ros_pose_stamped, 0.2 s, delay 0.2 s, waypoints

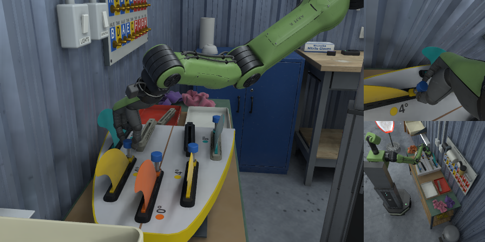R 470 -582 158, 0 -1 -100, -25 -97 1, 15, tips 15 26 124, 15 68 126, 7 43 74, -10 40 66. Base. Camera 1029 -139 485, -82 -44 -36, -48 88 1
pose: {position: {x: 0.4697, y: -0.5823, z: 0.1581}, orientation: {x: 0.992, y: -0.124, z: 0.001, w: 0.003}}
gripper: {position: 0.0150}
thumb: {thumb_x: 0.0154, thumb_y: 0.0255, thumb_z: 0.1244}
index: {index_x: 0.0151, index_y: 0.0679, index_z: 0.1257}
middle: {middle_x: 0.0066, middle_y: 0.0432, middle_z: 0.0738}
ring: {ring_x: -0.0098, ring_y: 0.0404, ring_z: 0.0658}
base: {forward: 0.0000, left: 0.0000, turn_left: 0.000}

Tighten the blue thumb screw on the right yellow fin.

pose: {position: {x: 0.4696, y: -0.5824, z: 0.1581}, orientation: {x: 0.992, y: -0.125, z: 0.002, w: 0.005}}
gripper: {position: 0.0000}
thumb: {thumb_x: 0.0160, thumb_y: 0.0376, thumb_z: 0.1217}
index: {index_x: 0.0169, index_y: 0.0550, index_z: 0.1228}
middle: {middle_x: 0.0066, middle_y: 0.0436, middle_z: 0.0713}
ring: {ring_x: -0.0098, ring_y: 0.0403, ring_z: 0.0628}
